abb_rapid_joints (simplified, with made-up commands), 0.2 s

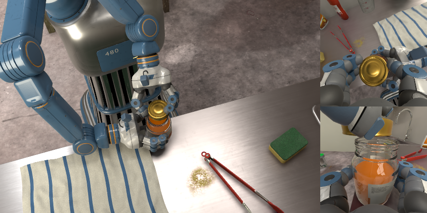R joints 17 74 1 89 76 68 -75, 505 -7 46, 17 98 -8, 98 -17 0, 67, tips 0 -44 115, 15 45 117, -16 46 117. L joints -73 70 -60 130 158 36 -44, 495 0 138, 74 -15 -66, -34 -93 -17, 50, tips 0 37 116, 15 -30 116, -14 -41 118. Torso joints 295. Camera 1032 -158 1126, -47 15 -87, 38 92 -5
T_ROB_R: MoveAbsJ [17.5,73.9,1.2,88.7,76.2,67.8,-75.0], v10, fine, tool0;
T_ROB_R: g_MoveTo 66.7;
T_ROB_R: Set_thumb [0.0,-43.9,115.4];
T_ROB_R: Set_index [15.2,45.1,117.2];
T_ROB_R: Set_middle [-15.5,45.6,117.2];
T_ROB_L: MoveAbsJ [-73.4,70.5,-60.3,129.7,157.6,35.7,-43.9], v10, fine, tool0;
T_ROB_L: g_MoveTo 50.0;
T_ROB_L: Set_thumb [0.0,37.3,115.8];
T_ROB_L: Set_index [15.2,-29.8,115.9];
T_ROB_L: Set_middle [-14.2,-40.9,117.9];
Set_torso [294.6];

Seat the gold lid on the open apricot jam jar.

T_ROB_R: MoveAbsJ [17.5,74.0,1.2,88.5,76.2,67.9,-74.9], v10, fine, tool0;
T_ROB_R: g_MoveTo 51.7;
T_ROB_R: Set_thumb [0.0,-34.2,113.8];
T_ROB_R: Set_index [15.2,36.8,116.4];
T_ROB_R: Set_middle [-15.5,37.2,116.4];
T_ROB_L: MoveAbsJ [-73.6,71.9,-61.1,128.7,156.1,35.7,-41.3], v30, fine, tool0;
T_ROB_L: g_MoveTo 35.0;
T_ROB_L: Set_thumb [0.0,29.6,114.2];
T_ROB_L: Set_index [15.2,-29.7,115.9];
T_ROB_L: Set_middle [-12.7,-26.8,114.9];
